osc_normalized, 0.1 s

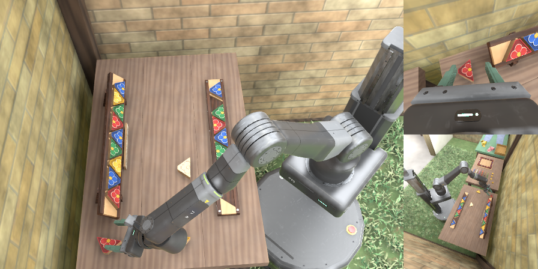R 735 -342 78, 40 -74 -55, -88 -48 1, 68. Base. Camera 845 130 1264, -39 -37 -84, -68 73 0

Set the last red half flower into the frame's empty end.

[0.036, -0.008, -0.038, -0.010, -0.004, 0.023, -0.24, 0.000, 0.000, 0.000]
